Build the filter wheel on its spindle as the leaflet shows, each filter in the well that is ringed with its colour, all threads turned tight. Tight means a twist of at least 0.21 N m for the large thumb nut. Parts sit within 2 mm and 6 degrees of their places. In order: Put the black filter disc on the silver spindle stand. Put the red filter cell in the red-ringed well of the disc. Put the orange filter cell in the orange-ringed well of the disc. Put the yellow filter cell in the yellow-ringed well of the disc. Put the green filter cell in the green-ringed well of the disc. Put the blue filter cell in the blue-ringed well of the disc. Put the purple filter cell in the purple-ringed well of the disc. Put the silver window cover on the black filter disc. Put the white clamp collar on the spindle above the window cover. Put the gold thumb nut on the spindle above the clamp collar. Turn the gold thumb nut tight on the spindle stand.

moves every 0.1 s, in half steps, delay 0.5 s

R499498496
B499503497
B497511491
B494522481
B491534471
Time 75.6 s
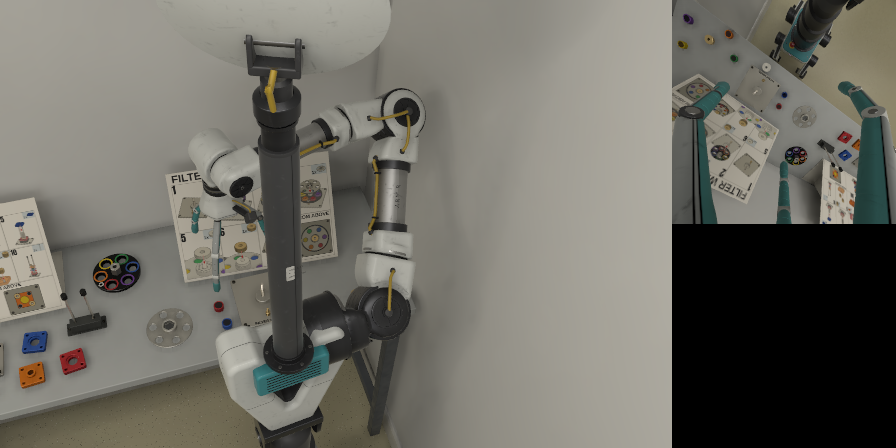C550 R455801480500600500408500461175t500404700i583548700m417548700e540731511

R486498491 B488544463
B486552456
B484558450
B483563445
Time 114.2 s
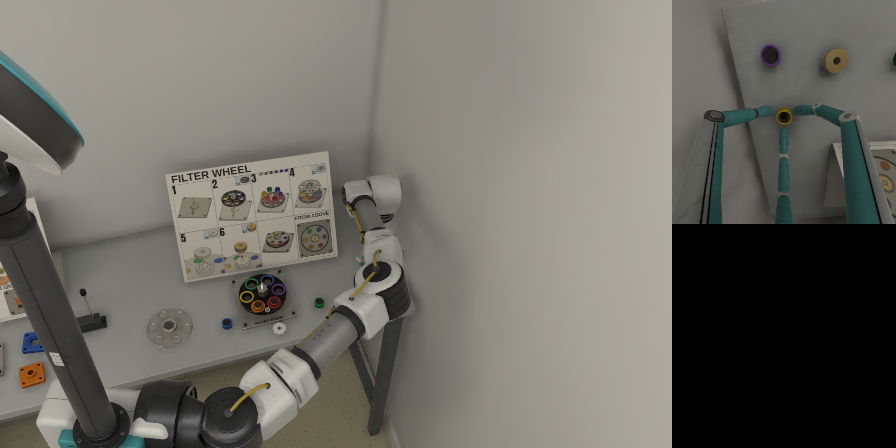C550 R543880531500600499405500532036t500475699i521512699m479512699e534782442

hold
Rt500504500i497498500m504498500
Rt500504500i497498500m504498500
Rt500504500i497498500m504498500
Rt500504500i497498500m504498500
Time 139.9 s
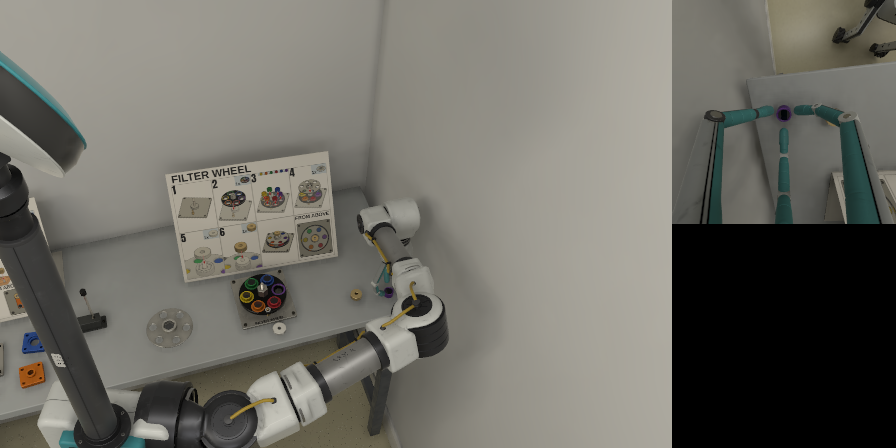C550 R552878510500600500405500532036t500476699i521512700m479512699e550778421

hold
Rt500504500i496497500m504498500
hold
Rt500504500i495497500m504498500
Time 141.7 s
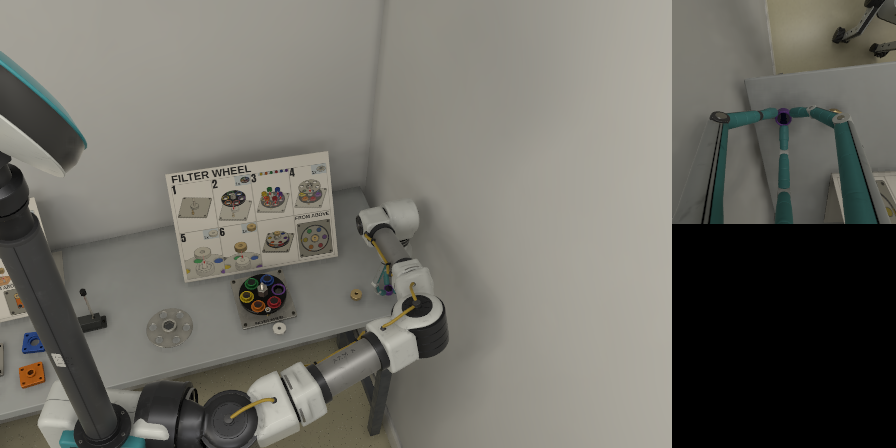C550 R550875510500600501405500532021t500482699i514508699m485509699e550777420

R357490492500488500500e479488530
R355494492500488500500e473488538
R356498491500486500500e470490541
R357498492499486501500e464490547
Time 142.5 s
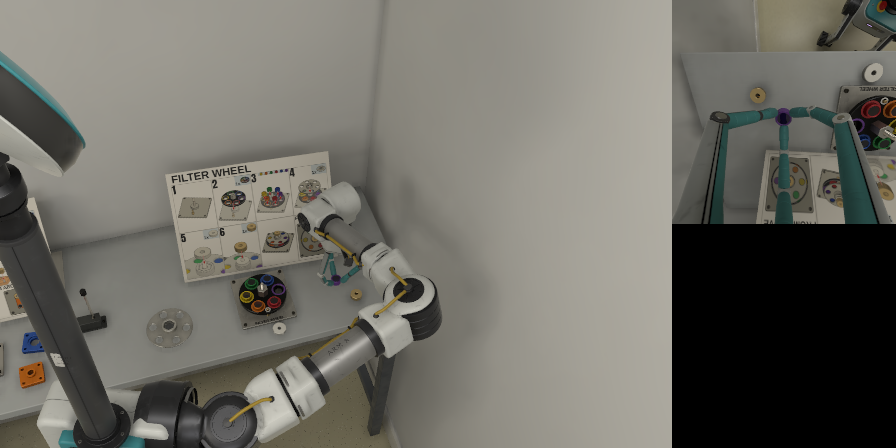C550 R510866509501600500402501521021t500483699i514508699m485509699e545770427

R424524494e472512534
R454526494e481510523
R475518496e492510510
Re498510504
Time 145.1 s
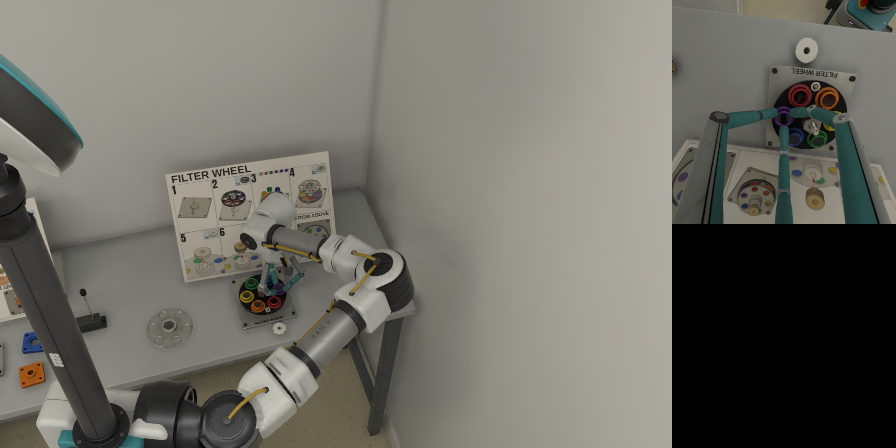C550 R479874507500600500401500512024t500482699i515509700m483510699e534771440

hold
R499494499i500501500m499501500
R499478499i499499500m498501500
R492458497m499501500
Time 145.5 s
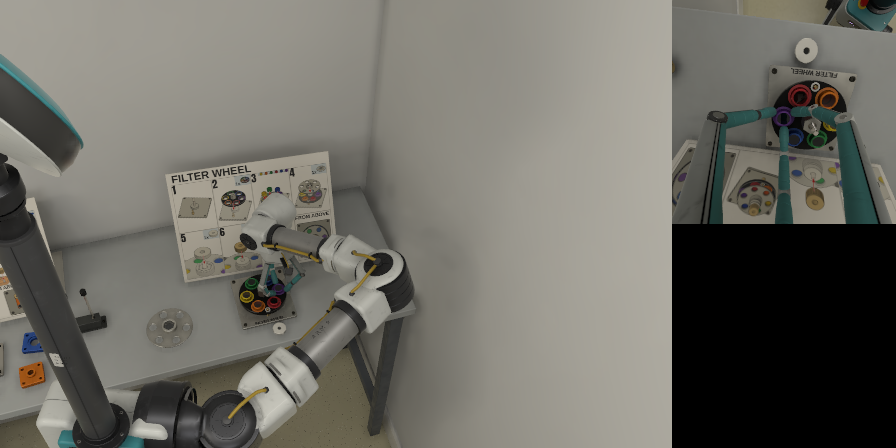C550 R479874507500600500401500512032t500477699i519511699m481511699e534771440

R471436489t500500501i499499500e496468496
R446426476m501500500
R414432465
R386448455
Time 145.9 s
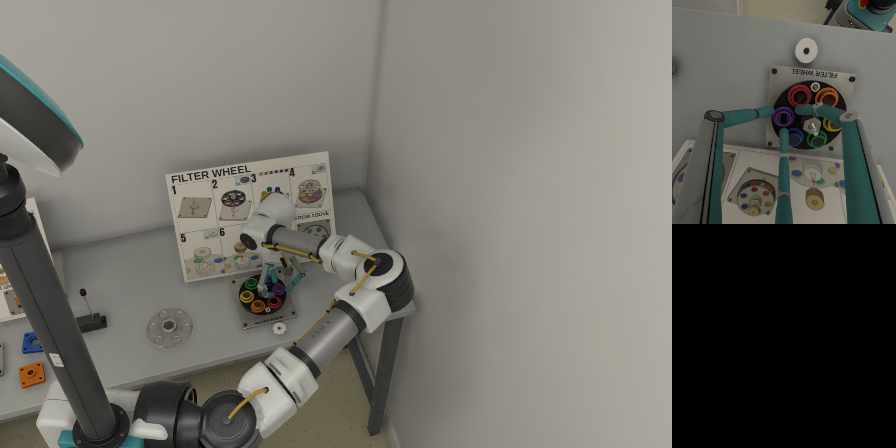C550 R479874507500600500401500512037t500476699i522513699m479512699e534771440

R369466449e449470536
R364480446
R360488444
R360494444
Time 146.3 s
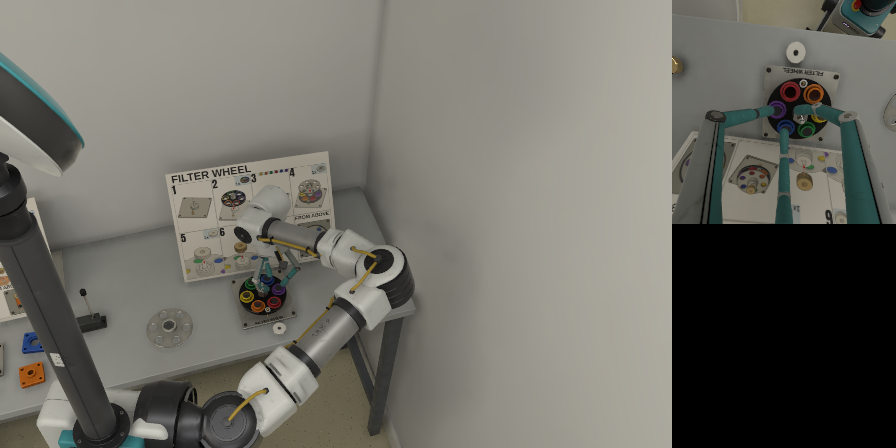C550 R473864505500600500401500512036t500476700i521512699m479513699e533766440

R360500444e421490550
R360506444e416492550
R361514446e407494550
R365526447
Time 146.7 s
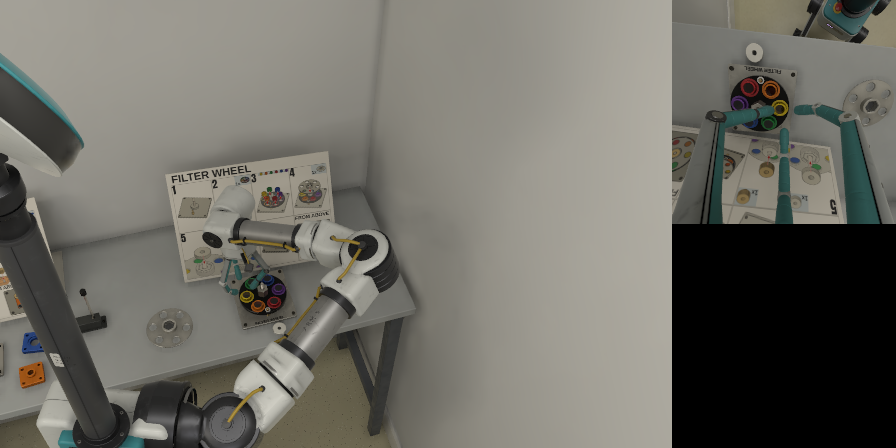C550 R452860497500600500401500512036t500476700i521512699m479513699e524761446

R380546452
R401562460501500501500
R433568472
R463564483
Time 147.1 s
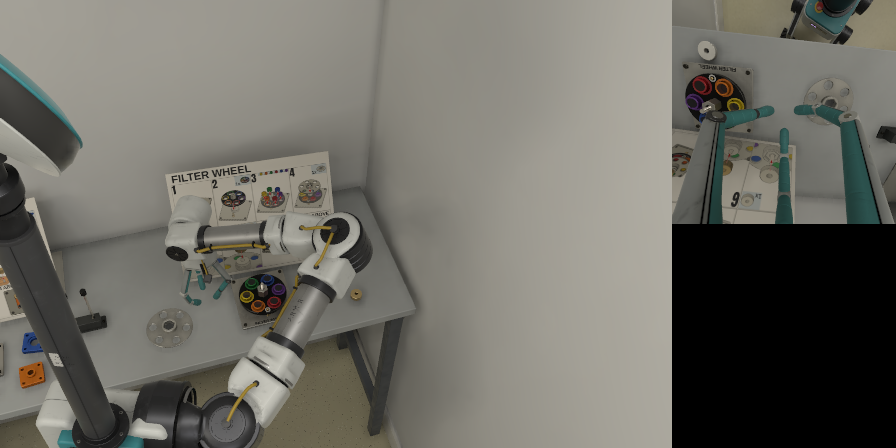C550 R430860489500600500401500512036t500476700i521512699m479513699e510759455

R482544492
hold
hold
hold
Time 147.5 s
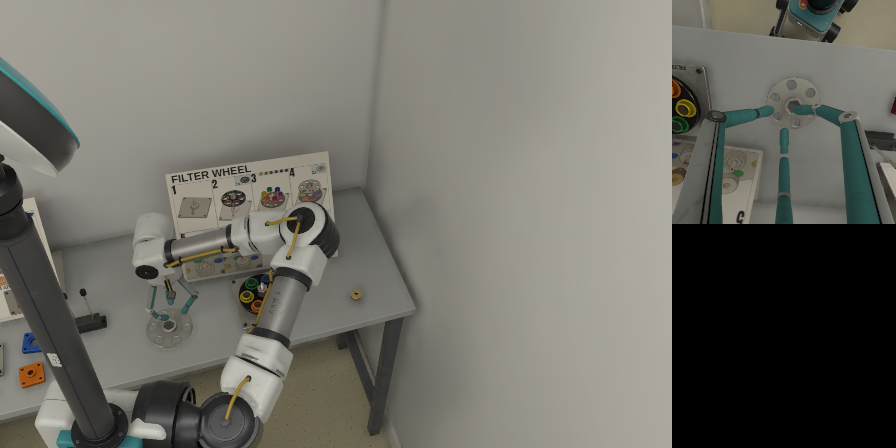C550 R413869483501600500401501512036t500476700i521512699m479513699e496763462

hold
hold
R500502497t500494500i504503500m495502500
R500506497499500499500t500493500i506504500m494503500
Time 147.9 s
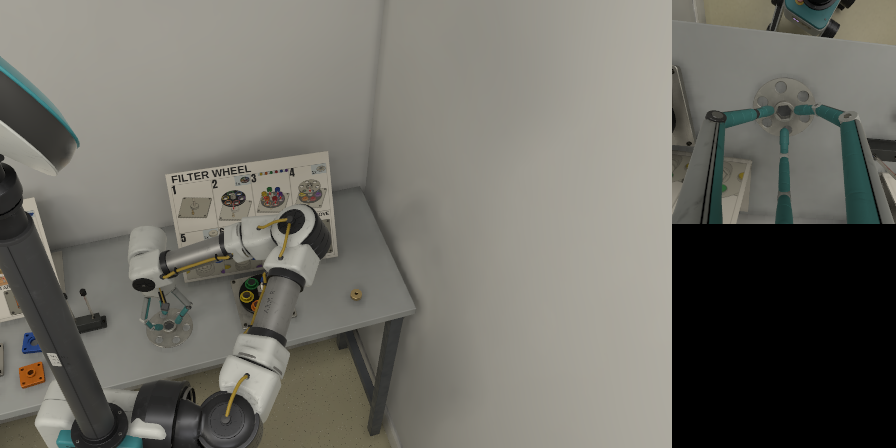C550 R411874482500600500401500512036t500476700i521512699m479513699e494767463

R500512497i505503500
R499518499
R497522497e496512504
R497524497e500510503
R497520497e497510503
R499514499e501508501
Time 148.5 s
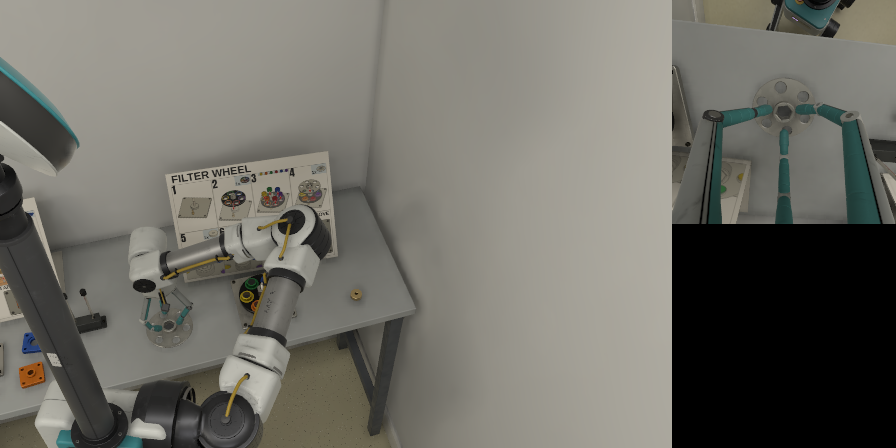C550 R411875482500600500401500512047t500470700i526515699m474515699e494768464

R499508499
hold
hold
hold
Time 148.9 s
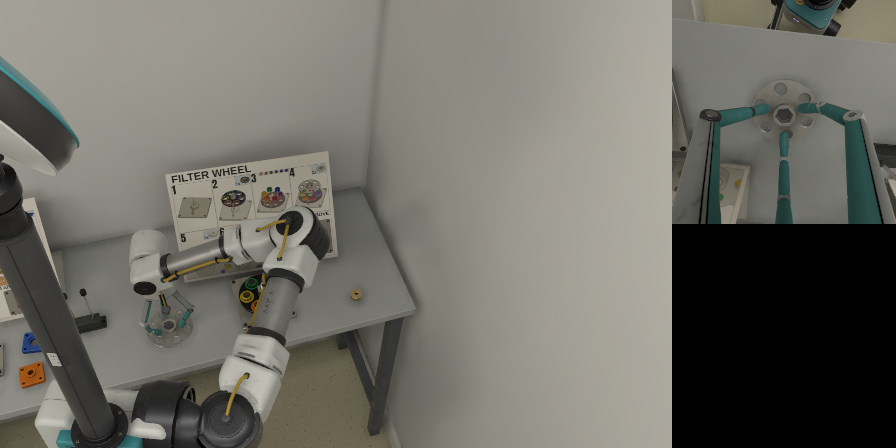C550 R411879481500600500401500512049t500469700i527516699m473516699e493769464

hold
hold
Rt500504500i498499500m502499500
Rt500506500i496497500m504498500
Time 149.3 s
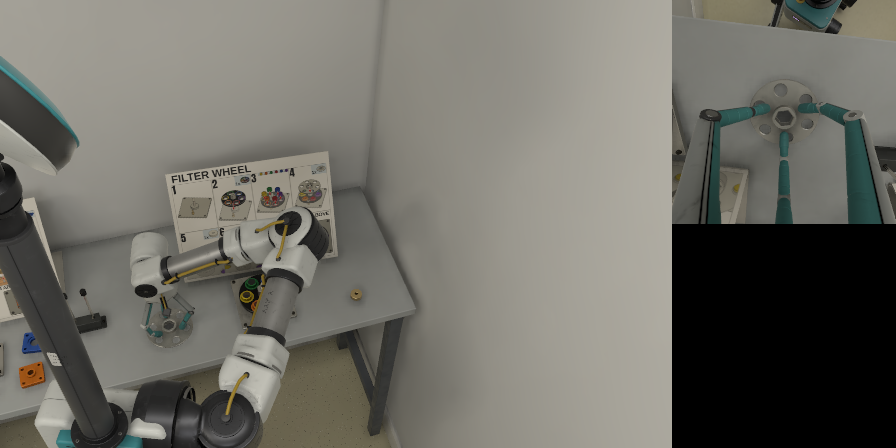C550 R411880482500600500401500512049t500469700i527516699m473516699e493770464

Rt500506500
Rt500506500i496498500m504498500
Rt500506500i496498500m504497500
Rt500506499i496498500m504497500
Rt500502499i499500500m500499500
Rt500509497i489494497m510494497
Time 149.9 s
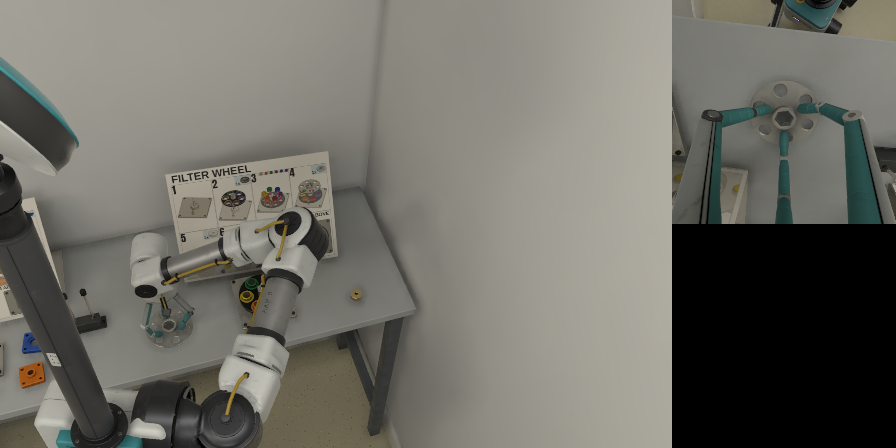C550 R411880482500600500401500512042t500474700i524514699m476514699e493770464

Rt500517494i479488492m521488492
Rt500523492i472483488m529483488
R499494499
R499478499
R501454499500498500500
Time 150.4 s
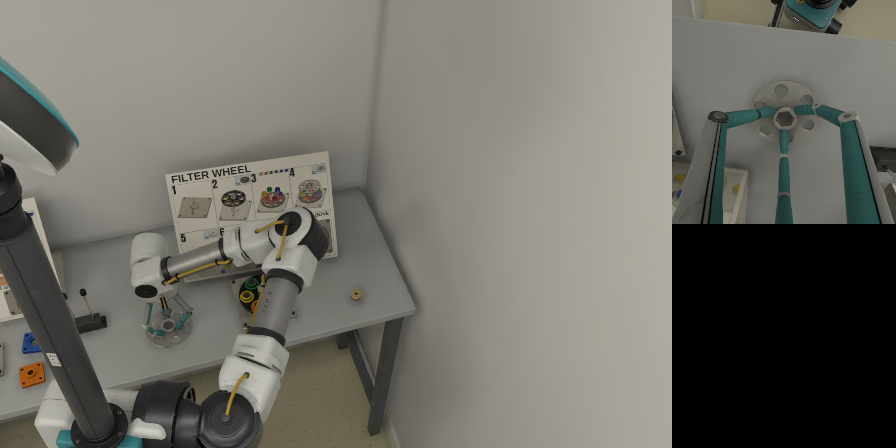C550 R411880482500600500401500512035t500478700i521513700m478513700e493770464

R511424503500496500500
R525400510500492500500
R551392521500488500500e561442463
R579398530500484500500e580450454
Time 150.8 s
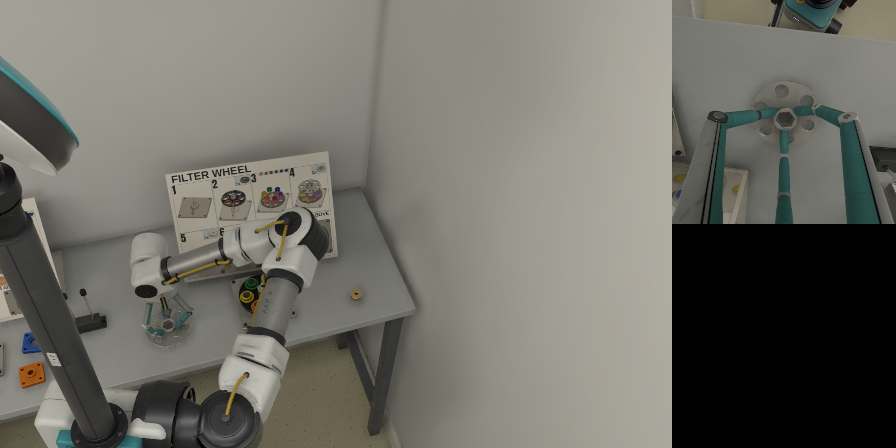C550 R412880482500600500401500512032t500480699i520512699m480512699e493770464

R606420542500482500500e593464448
R622442548500480500500e599482445
R634466551500480500500
R638482553500480500500
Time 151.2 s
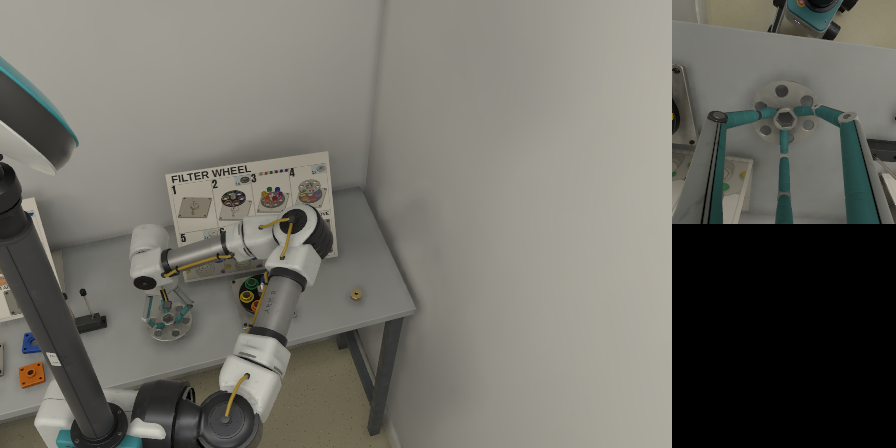C550 R414869483500600500400500510032t500480699i520512699m480512699e498763461

R639492554501480499500
R638498556501482499500e577524451
R632504553501484499500e564518455
R620510548501486499500
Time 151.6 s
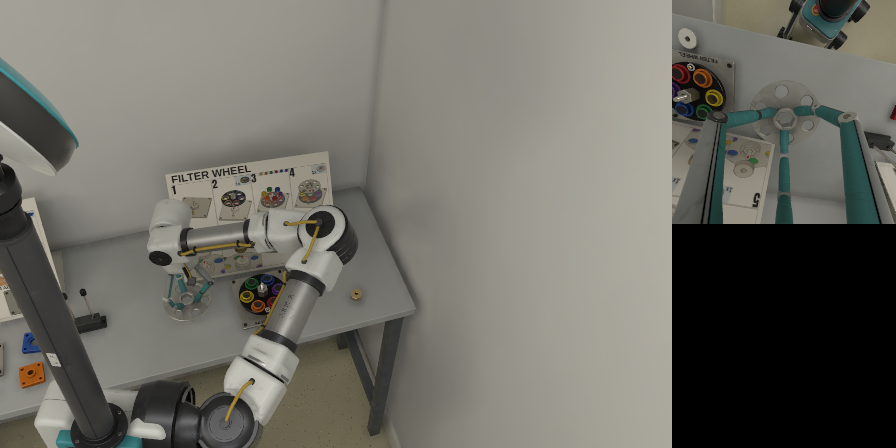C550 R430857489499600500400499500032t500480699i520512699m480512699e513758452

R595518535500490497500
R564524523
R533520513
R513512505501498499500
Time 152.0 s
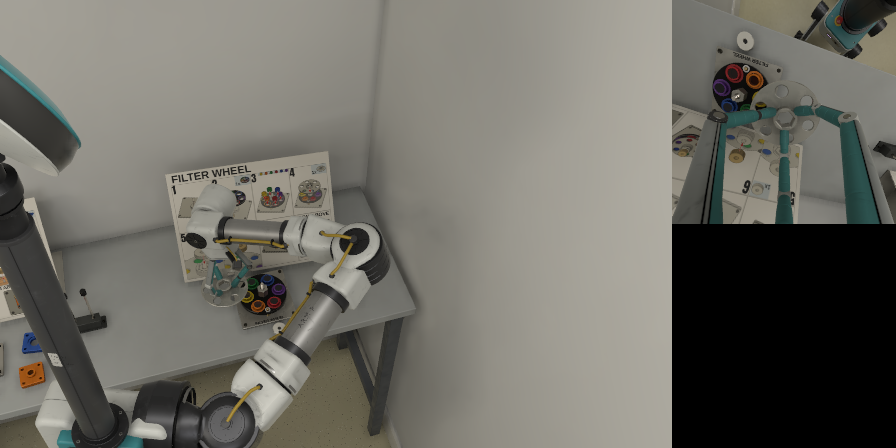C550 R453856498499600500401499489032t500480699i520512699m480512699e527762444

hold
hold
hold
R501500499
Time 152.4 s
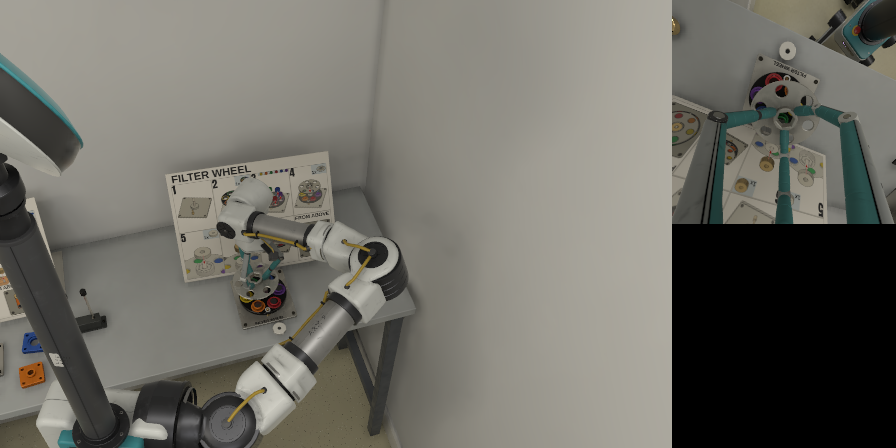C550 R468859504500600500401499484032t500480699i520512699m480512699e531764441

R504506499
R504514499
R501522499t500520494
R499526499
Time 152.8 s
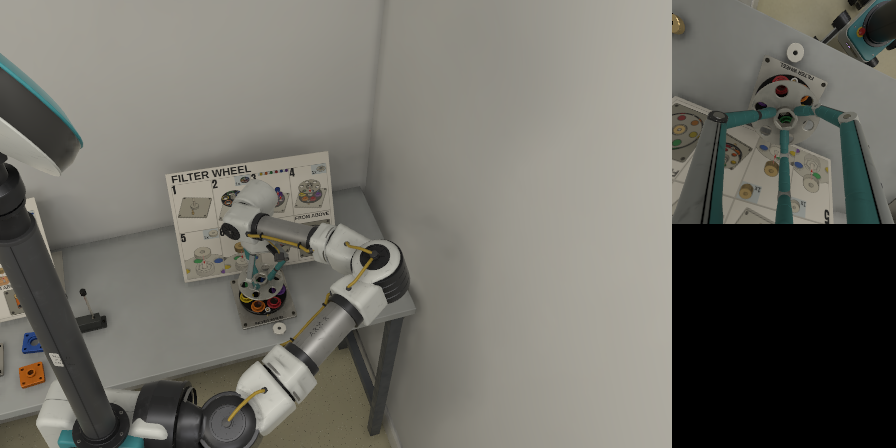C550 R469860504500600500401500483032t500480699i520512699m480512699e532765441

R499528499501500501500
R497528497
R497526497
R497522500
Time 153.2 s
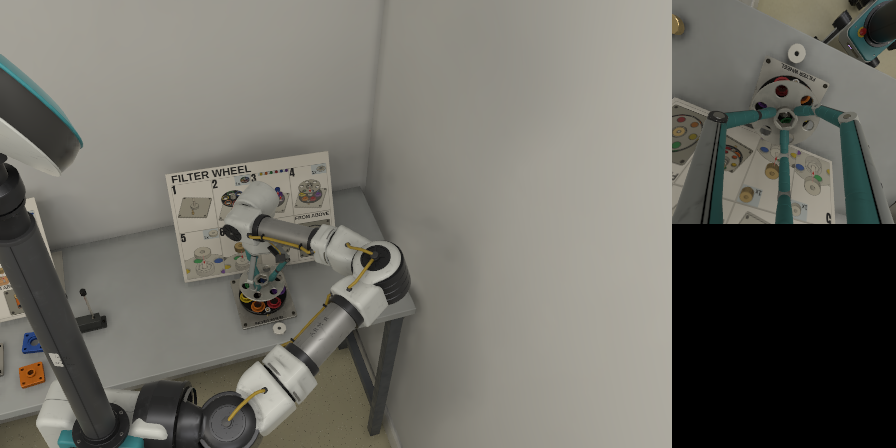C550 R470862504500600500401500483032t500480699i520512699m480512699e532766441

R496518498
R499516499
R499510499
R499506499
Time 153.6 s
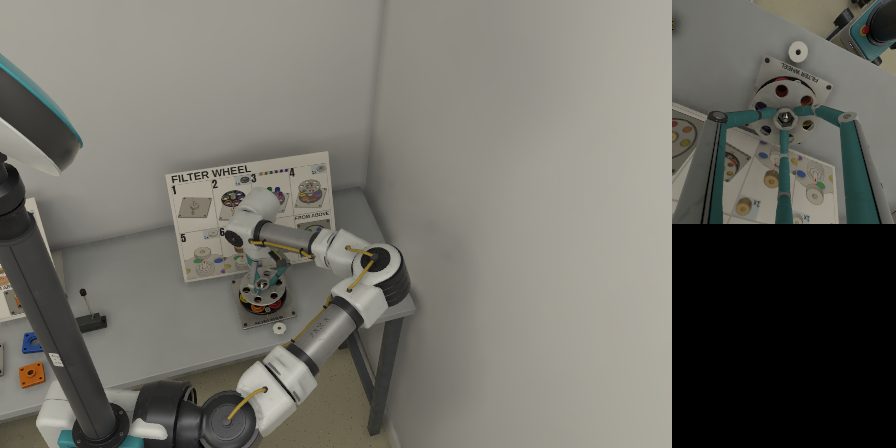C550 R470867505499600501401499483032t500480699i520512699m480512699e532769441

hold
hold
hold
Rt500510497i486491495m515492495
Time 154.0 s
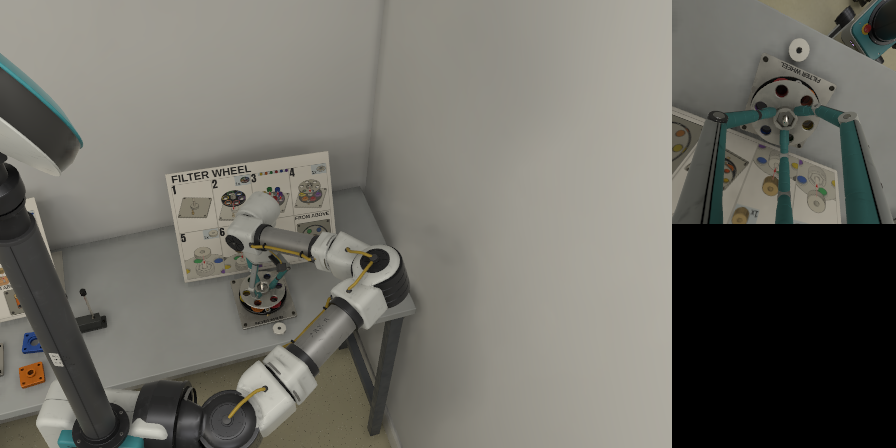C550 R470871505499600501401499483032t500480699i520512699m480512699e532771442

Rt500499500i500500501m500500501
Ri501500500m499500500
Rt500499500i501501500m499501500
Rt500499500i501501499m499501499
Rt500498500i502501500m498501500
Rt500493500i504502500m496502500
hold
Ri504502500m498500500
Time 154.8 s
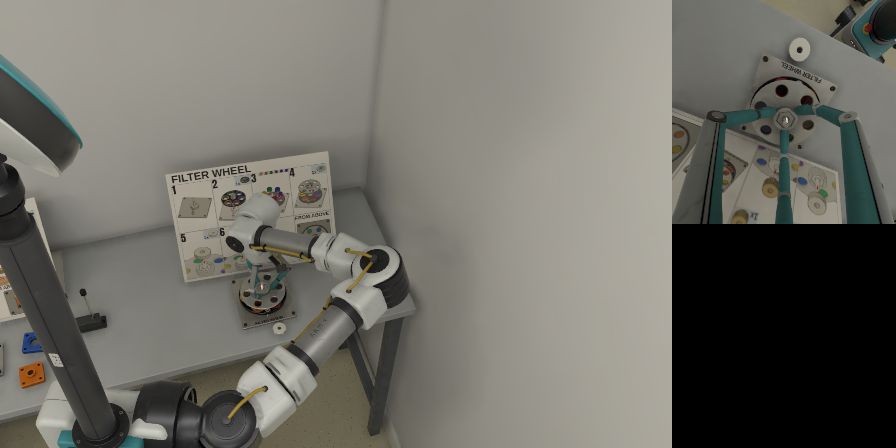C550 R470871505499600501401499483037t500478699i522514699m478514699e532771442

hold
R497488497e497488500
R497472497t500499500e500482494
R502450490500494500500i499499500
R508432473499482499500
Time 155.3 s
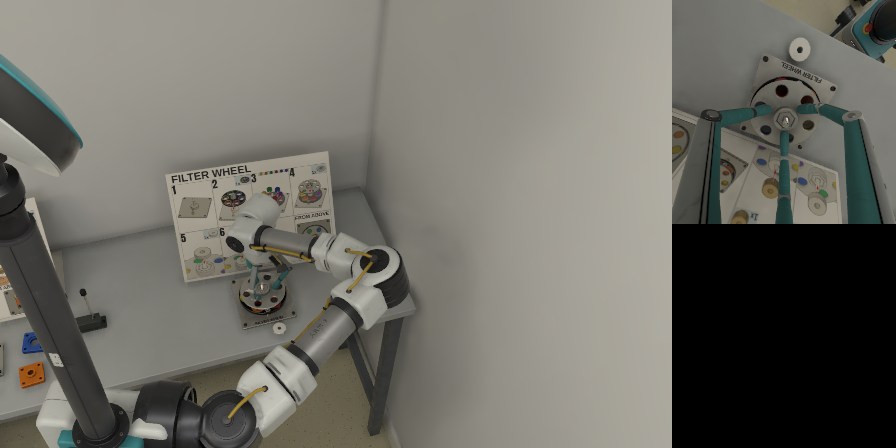C550 R470871505499600501401499483047t500471699i526516699m474515699e532771442

R522428450499466499500
R535444419499448499500
R544478400499436499500e569502421
R547516395499430499500e569522421
R541552408499432499500e557532435
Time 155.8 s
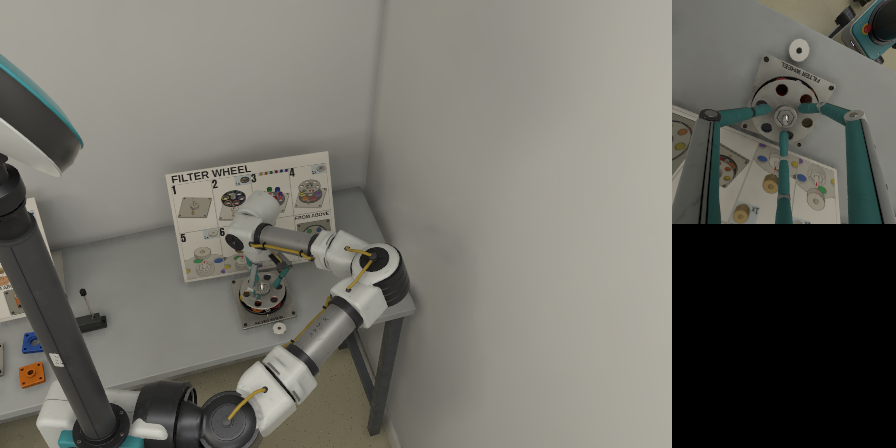C550 R470867504499600501402499482048t500470699i527516699m474515699e533767440

R527580432499440499500e539542459
R515584460499452499500
R505574479500468500500
R499554490500482500500
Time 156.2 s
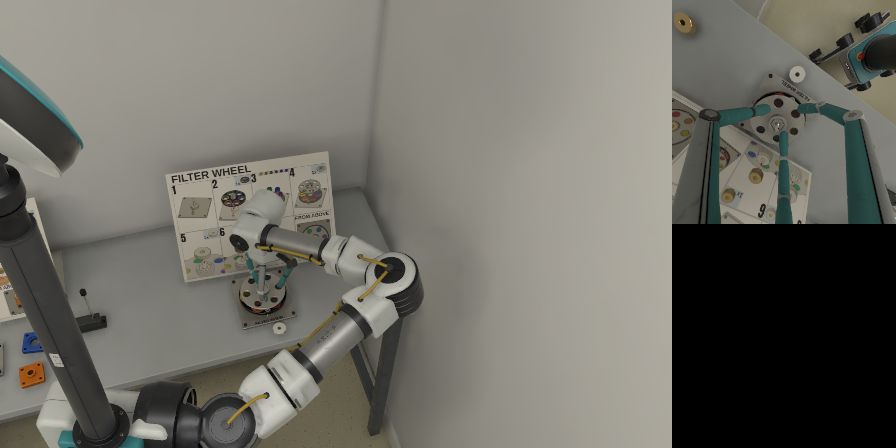C550 R476859492500600500410500456047t500470699i526515699m474515699e542766429

hold
R499512499
hold
hold
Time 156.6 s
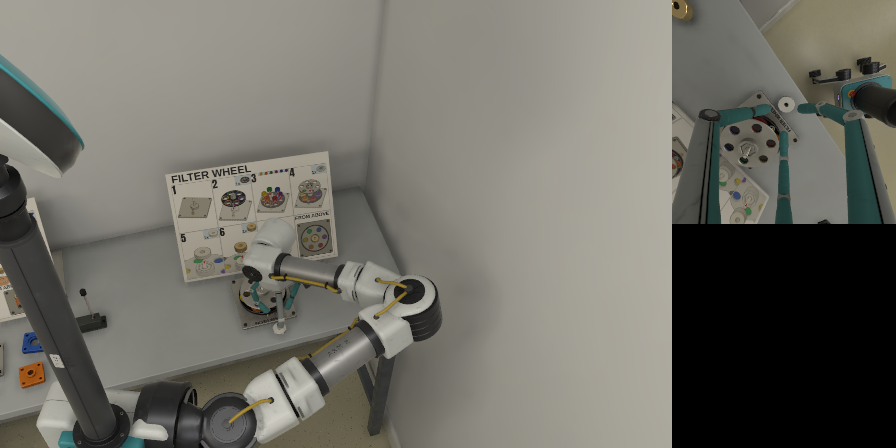C550 R481871482500600500429500430047t500470699i526515699m474515699e547772425

hold
R497506497t500502500i498499500m502499500
R497514497t500503500i495497499m505497499
R497524497t500501500i499499500m501500500
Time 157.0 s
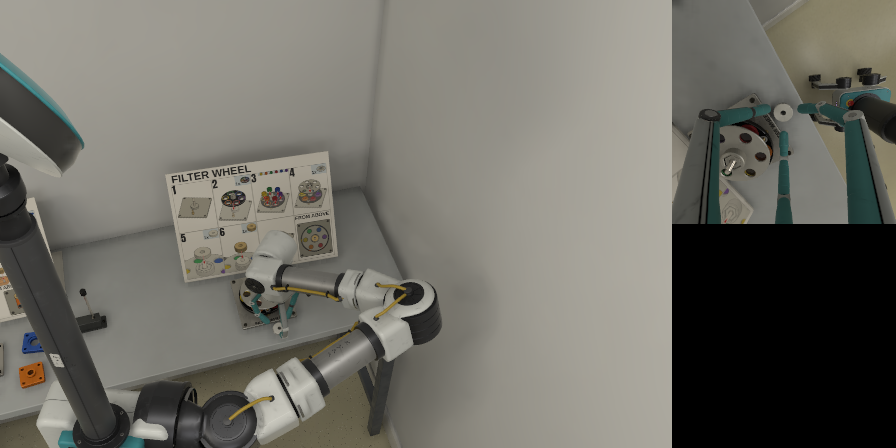C550 R481876481500600500433500426047t500470699i526515699m474515699e547774425

R499526499t500504499i495497499m506497499
R499524499t500499501i502501501m498501501
R499518499t500499501
hold
hold
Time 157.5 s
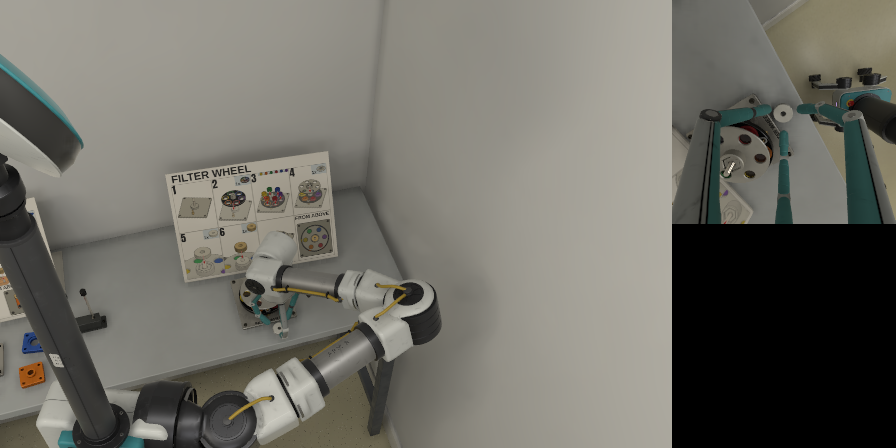C550 R481878481500600500433500426041t500472699i523513699m477513699e547775425

hold
Rt500505500i496498500m504497500
hold
Rt500505500
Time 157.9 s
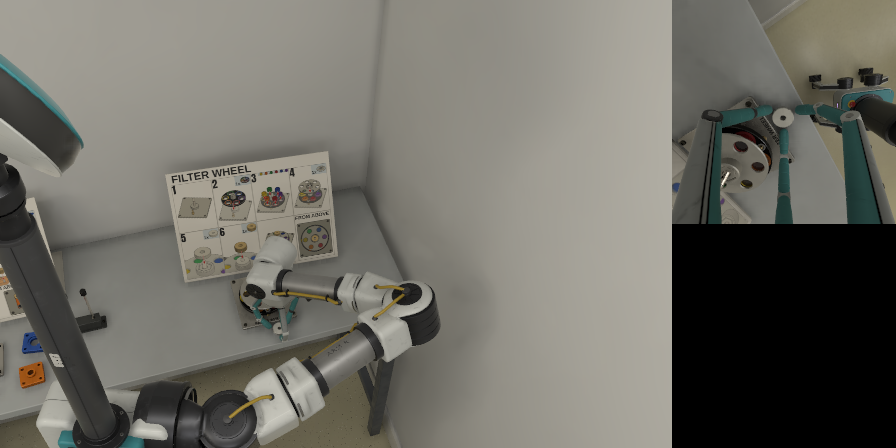C550 R481882481500600500433500426043t500472700i524514699m476514699e547777426

Rt500505500i496498500m504498500
Rt500505500i496498500m504498500
Rt500505500i496498500m504498500
Rt500502499i498499499m502499499
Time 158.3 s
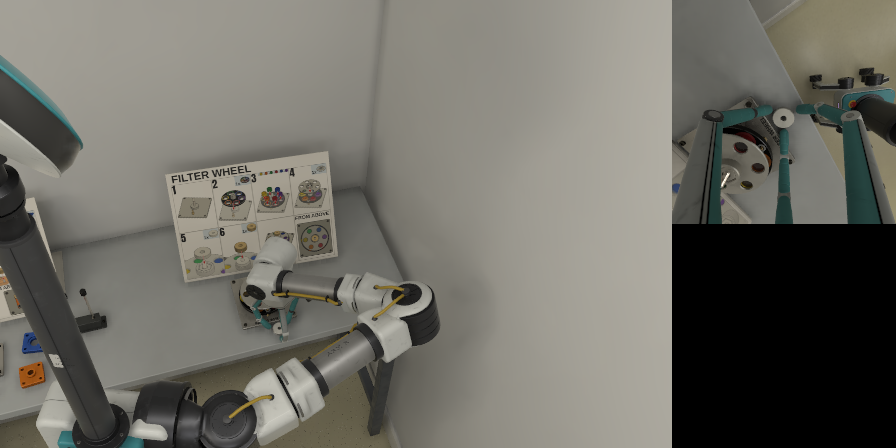C550 R481882481500600500433500426037t500476700i522513699m479512699e547777426

Rt500506498i493496498m507496498
Rt500508497i490494496m510494496
Ri491494497m510494497
R499492496
R497476497
